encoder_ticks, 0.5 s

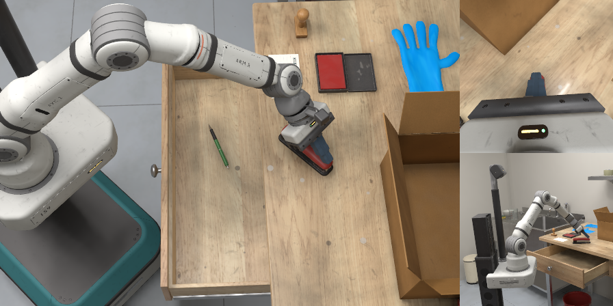R joints -51 41 90 -61 36 -81, 582 464 228, 67 1 -74, -1 -100 -2, 0. Torso joints 470. Camera 838 -141 1566, -29 31 -90, 73 68 0
1466,2519,3068,1354,2459,1127,0,470

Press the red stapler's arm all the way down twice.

1465,2484,3061,1434,2482,1041,0,469
